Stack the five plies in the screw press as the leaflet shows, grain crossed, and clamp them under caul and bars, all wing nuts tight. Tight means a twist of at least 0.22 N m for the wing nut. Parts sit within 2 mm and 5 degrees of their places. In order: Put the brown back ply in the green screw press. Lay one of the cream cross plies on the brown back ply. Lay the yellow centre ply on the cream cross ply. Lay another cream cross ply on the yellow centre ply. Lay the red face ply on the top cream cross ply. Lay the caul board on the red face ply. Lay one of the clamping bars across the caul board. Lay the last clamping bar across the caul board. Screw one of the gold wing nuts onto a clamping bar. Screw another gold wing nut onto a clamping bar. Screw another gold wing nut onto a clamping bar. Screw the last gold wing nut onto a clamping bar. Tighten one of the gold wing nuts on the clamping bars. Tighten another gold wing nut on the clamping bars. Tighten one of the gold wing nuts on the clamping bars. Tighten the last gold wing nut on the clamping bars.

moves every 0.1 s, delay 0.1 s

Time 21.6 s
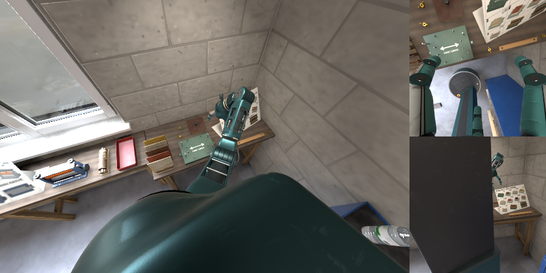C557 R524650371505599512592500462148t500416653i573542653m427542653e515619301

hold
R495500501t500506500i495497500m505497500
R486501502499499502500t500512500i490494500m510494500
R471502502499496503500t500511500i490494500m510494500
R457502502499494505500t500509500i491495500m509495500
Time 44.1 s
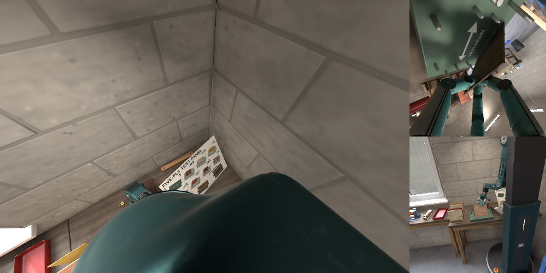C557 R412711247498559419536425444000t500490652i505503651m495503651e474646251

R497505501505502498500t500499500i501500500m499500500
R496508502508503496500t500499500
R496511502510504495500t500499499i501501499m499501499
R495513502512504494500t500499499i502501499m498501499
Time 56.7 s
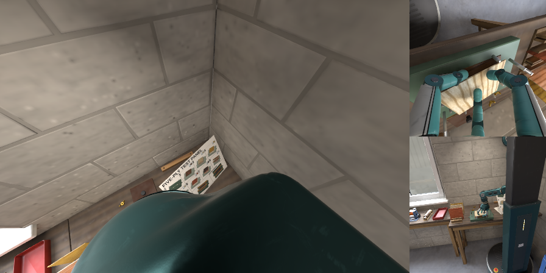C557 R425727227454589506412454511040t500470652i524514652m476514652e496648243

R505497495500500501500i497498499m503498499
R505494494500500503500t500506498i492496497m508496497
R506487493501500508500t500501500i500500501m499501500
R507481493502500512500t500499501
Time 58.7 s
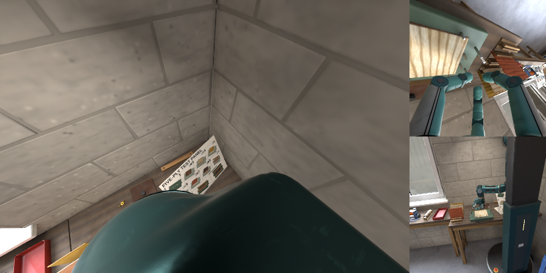C557 R404705221437577493436443448024t500480652i517510652m482511652e490648241

R455484500515469501500t500499501i501501501m500500501
R454486500515469501500
R454488501515469501500
R454489501515469501500
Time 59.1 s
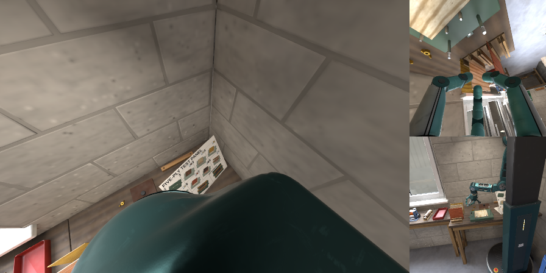C557 R383699221442579481471458414024t500479653i518510652m483510653e475647237

R454490502514469501500
R453492503514469502500
R454494503514469502500
R454496503514469502500
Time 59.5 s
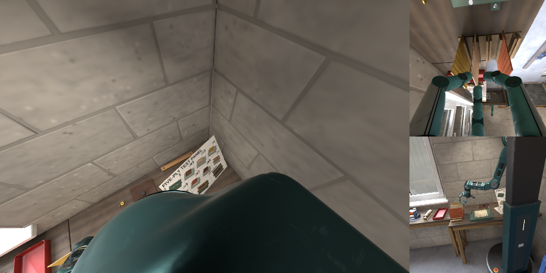C557 R363696222452583473515478404025t500479653i518511653m482510653e458642235

R456499504513471502500
R460503504511474502500
R470509502508481502500
R482514500505488502500
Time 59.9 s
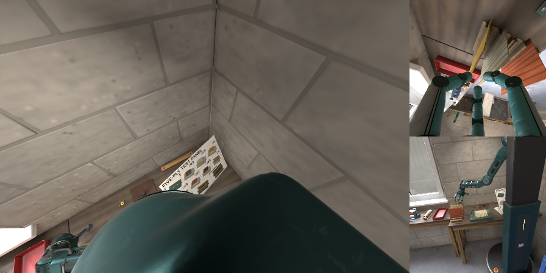C557 R346697224461587471551494414025t500479653i518511653m482510653e442633235

R492517498
R497517497
R499513498500500500500
R500508499
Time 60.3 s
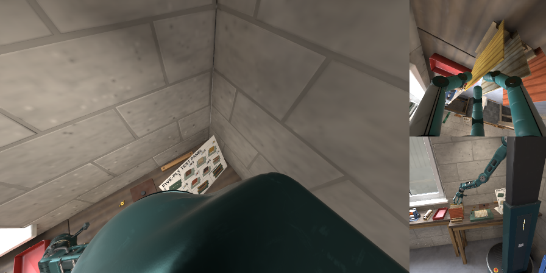C557 R344704223462588471555496417025t500479653i518511653m482510653e436629234

R500504499
hold
hold
hold
hold
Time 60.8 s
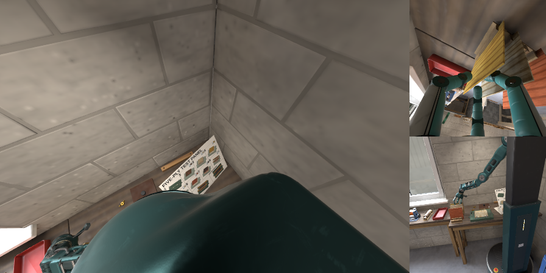C557 R344705223462588471555496417025t500479653i518511653m482510653e436628234

Rt500506500i495497500m505497500
hold
Rt500506500m505497500
Rt500506500i495497500m505497500
Rt500506500i495497500m505497500
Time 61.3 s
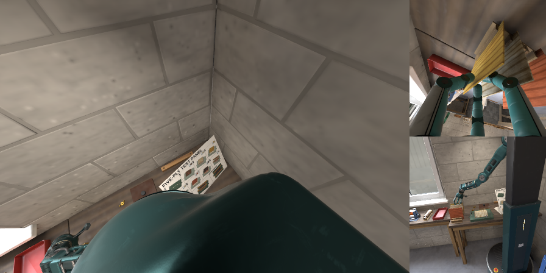C557 R344705223462588471555496417014t500485653i514508653m487508653e436628234

Rt500506500i495497500m505497500
Rt500506499i495497499m506497499
Rt500501499i499499499m506496499
Rt500507496i492496496m508495495
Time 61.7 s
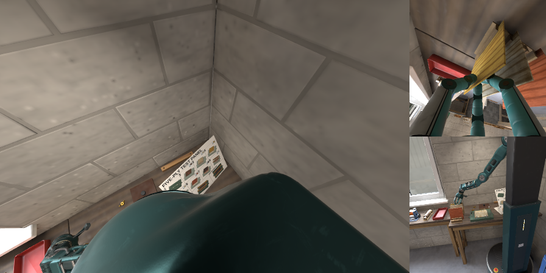C557 R344705223462588471555496417005t500490654i510505653m491505654e436628234

Rt500517490i481489487m519489486
Rt500526483i473484478m527484476
Rt500528482i473484477m528484476
R500498500i474485478m527484477
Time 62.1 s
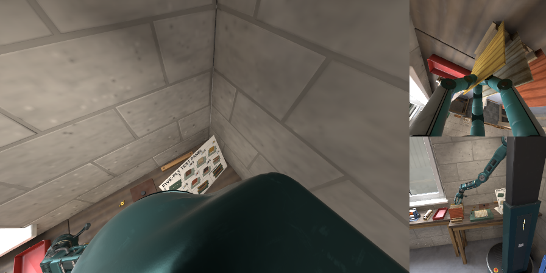C557 R344705223462588471555496417000t500490652i506503651m494503651e436628234

R500494500t500526483i475485479m526484477
R499486501i475485479m526484477
R499474502
R499464502i475484479m526484477
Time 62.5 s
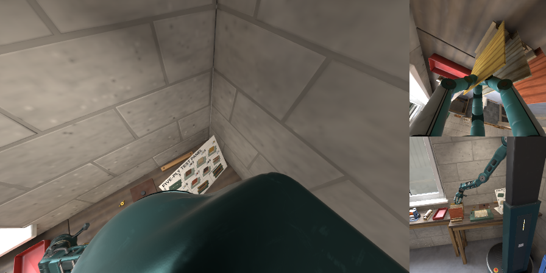C557 R344701223462588471555496417000t500490652i506503651m494503651e439631234

R501460502499500500500i476484479m526484477
R506462506i476484480m526483478
R515469512i476484480m525483478
R527479519i476484480m525483478
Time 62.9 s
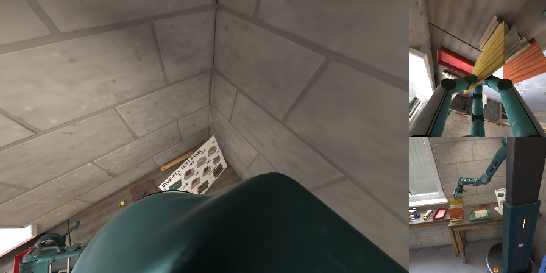C557 R347683226462587470555496417000t500490652i506503651m494503651e444635236

R540490527i476484480m525483478
R548497533t500527483i476483480m525483478
R552499535500500499500i476483480m525483478
R551499532498501496500i477483480m525482478
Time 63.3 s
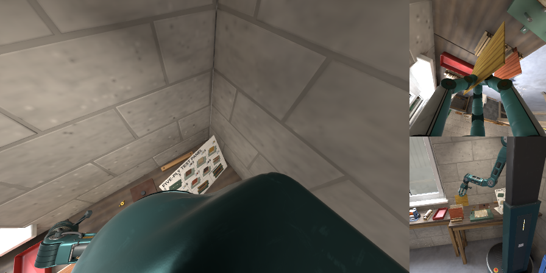C557 R366680239462588470555496417000t500490653i506503651m494503651e462644241

R548498526494503491500t500527482i477483479m525482477
R546500520489504486500i477483479m525482477
R545506513482505481500i477483480m524482478
R544517508477504479500i477483480m524482478
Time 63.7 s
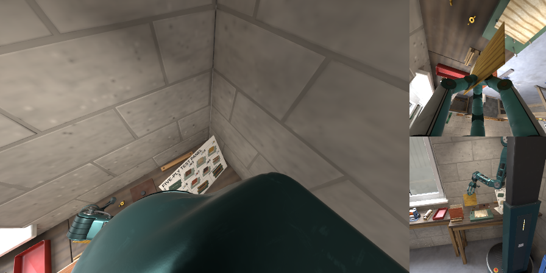C557 R385680248473588461549477416000t500490652i506503651m494503651e471646245

R544530505473502481500i477482480m524482478
R543539502472500486500i478482480m524481478
R538543500474498491500i478482480m524481478
R529539499480498495500i478482480m524481478
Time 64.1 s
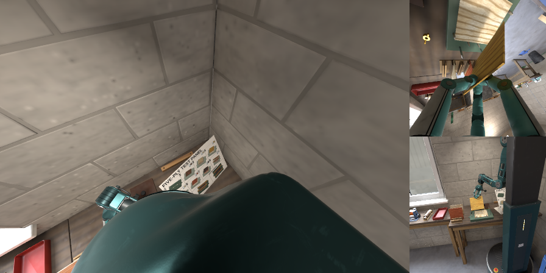C557 R404693248492570429537436433000t500490652i506503651m494503651e475647249

R519528498487498497500i478482480m524481478
R511517498494499498500i478482480m524481478
R504507499498500499500i478482480m524481478
Ri478482480m523481478
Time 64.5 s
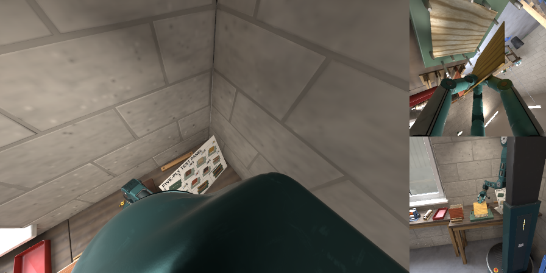C557 R412703247497556417536423447000t500490652i506503651m494503651e476647251

Ri478482480m523481478
Ri479482481m523481479
Ri479482481m523481479
Rt500528481i479482481m523481478
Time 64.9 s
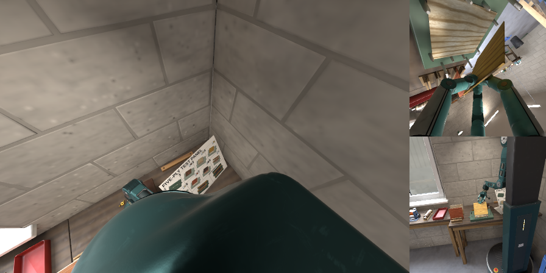C557 R412703247497556417535423446000t500490652i506503651m494503651e476647251

Ri479482481m523481478
Ri479482481m523481479
R500501501i479482481m523481479
R500502501i479482481m522481479
R500505500501500500500i480482482m522481479
R500509499i480482482m522480479
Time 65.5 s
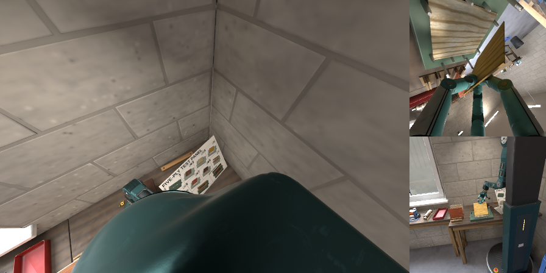C557 R412704247497557418535424446000t500490652i506503651m494503651e475647251

R500511499501499500500i480482482m522480479
R500510500502499500500i480481482m522480479
R500508500i480481482m522480479
R500506499501500500500i480481482m522480479
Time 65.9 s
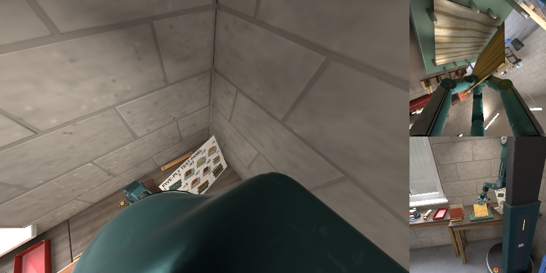C557 R412709247498558419536425445000t500490652i506503651m494503651e475646251

R500504499i481481482m522480479
R500502500i481481482m521480479
Ri481481482m521480479
Ri481481483m521480480
Ri481481483m521480480
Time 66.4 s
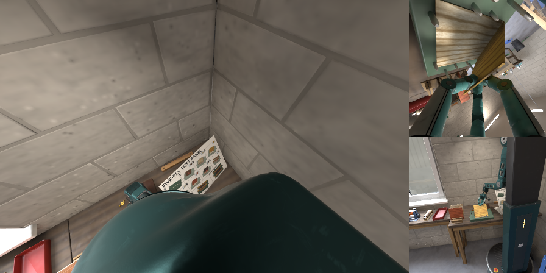C557 R412710247498559419536425444000t500490652i506503651m494503651e475646251

R500500500501500499500t500515491i490490492m512490491
R499502500502501499500t500499500i499500500m501500500
R498504501504502498500i501500500m499500500
R497507502506502497500t500499500i501501500m499501500
R496509502509503496500t500499499i501501499m499501499
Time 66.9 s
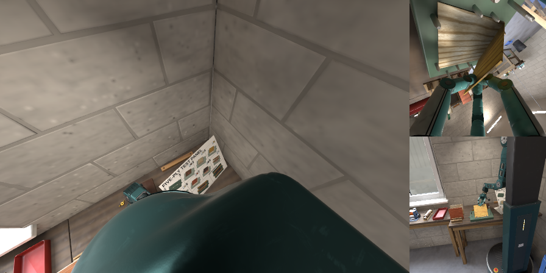C557 R411711247498562422533427440003t500488653i507504652m493504652e474646250

R495512502511504494500t500499499i502501499m498501499
R495515502513505493500t500493499i508504500m491505500
R495517502514505493500t500486499i513507501m484509500
R496518501515505493500t500484499i514508501m483510500
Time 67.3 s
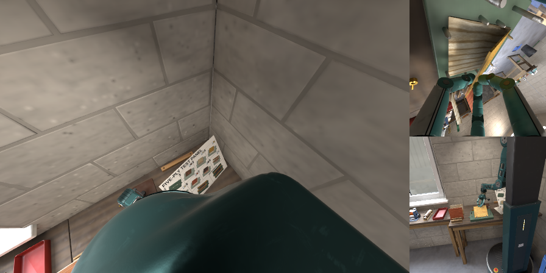C557 R409717248499575434523436427013t500483652i511507651m488507651e472646249

R495518501515505493500t500490500i511506501m489506501
R496516501513505493500t500497500m496503501
R496513502510504495500
R496509503507502497500
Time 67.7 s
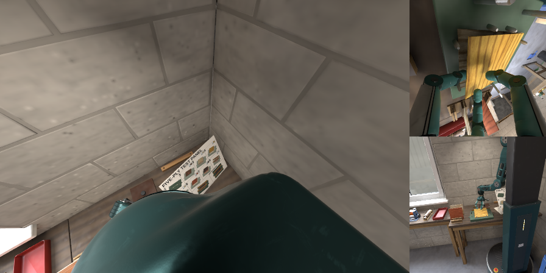C557 R408725249504587450511450414041t500470652i524514652m475514652e467645247

R496504504
R497500505
R497497507498500500500
R496491508495500499500t500501500
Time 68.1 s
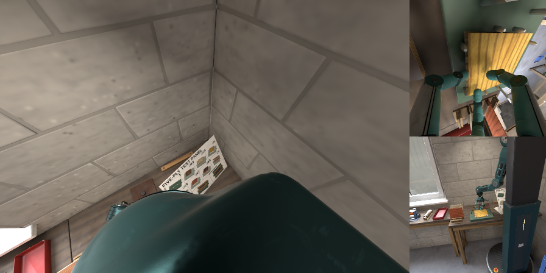C557 R406726252505588453509453412040t500471652i524514652m475514652e464644248

R495483510490500498500
R495479510488500499500
R496481508489500499500
R498488504492500499500
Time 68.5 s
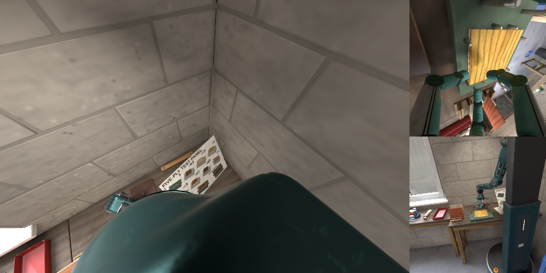C557 R404719255506581442508441419040t500472652i524514652m475514652e461642253

R499495502
R500499500
hold
hold
